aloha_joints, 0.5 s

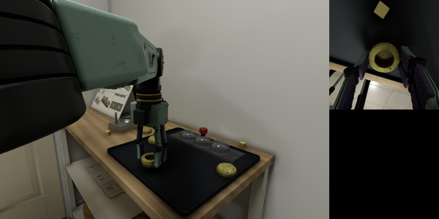R joints 87 100 -81 134 -76 90 25, 547 -111 45, 0 0 -100, 38 -93 0, 51. Torso joints 618. Base. Camera 298 -487 281, 60 76 -23, 78 -62 0
[1.523, 1.745, -1.410, 2.334, -1.332, 1.568, 0.440, 0.43, 0.618, 0.000, 0.000, 0.000]

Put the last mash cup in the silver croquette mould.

[1.418, 1.840, -1.272, 2.277, -1.173, 1.616, 0.516, 0.42, 0.618, 0.000, 0.000, 0.000]
